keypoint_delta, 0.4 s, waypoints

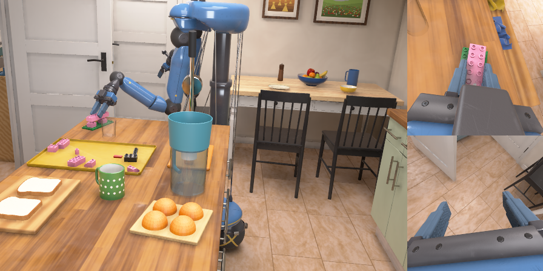R -253 499 2871, -36 67 64, 62 -34 71, 94. L -487 540 1873, -32 67 -67, -90 0 43, 30. Base. Camera 599, 1 32 95, 100 -5 0

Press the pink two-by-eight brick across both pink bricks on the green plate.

R500499500 L501507501526500487471500513 B500500500
